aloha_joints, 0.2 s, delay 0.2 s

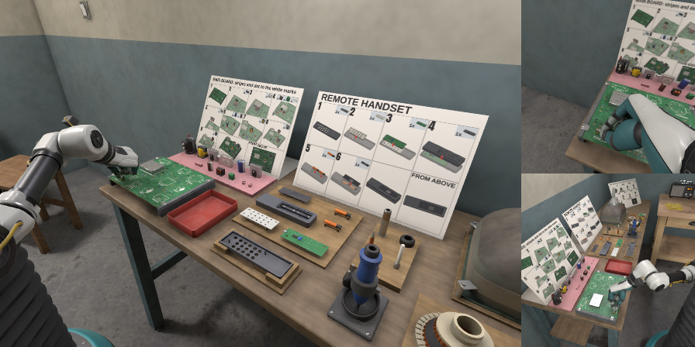R joints -14 11 125 1 -62 55, 404 -258 53, 29 37 -88, 80 -61 1, 0, tips 16 41 124, 17 51 125, 7 44 73, -10 40 65, -21 39 59. Torso joints 299. Base. Camera -355 -707 465, 88 2 -48, 2 -100 0
[-0.250, 0.192, 2.189, 0.020, -1.078, 0.952, 0.00, 0.016, 0.041, 0.124, 0.017, 0.051, 0.125, 0.007, 0.044, 0.073, -0.010, 0.040, 0.065, -0.021, 0.039, 0.059, 0.299, 0.000, 0.000, 0.000]

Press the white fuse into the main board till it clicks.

[-0.253, 0.185, 2.168, 0.017, -1.058, 0.947, 0.01, 0.015, 0.048, 0.122, 0.018, 0.044, 0.123, 0.007, 0.044, 0.071, -0.010, 0.041, 0.063, -0.021, 0.039, 0.057, 0.299, 0.000, 0.000, 0.000]
